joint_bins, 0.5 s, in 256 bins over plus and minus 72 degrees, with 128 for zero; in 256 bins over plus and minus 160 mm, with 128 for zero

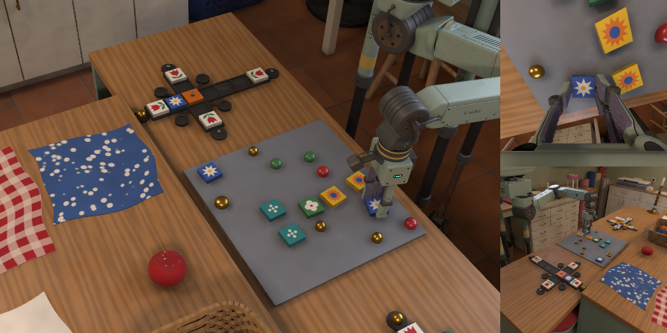R joints -91 99 79 115 78 96 8, 594 233 31, 0 0 -100, -55 -83 0, 39. Torso joints 554. Camera 1446 625 1054, -52 -45 -73, -70 72 5

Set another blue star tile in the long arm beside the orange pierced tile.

136 136 120 135 117 129 106 63 128
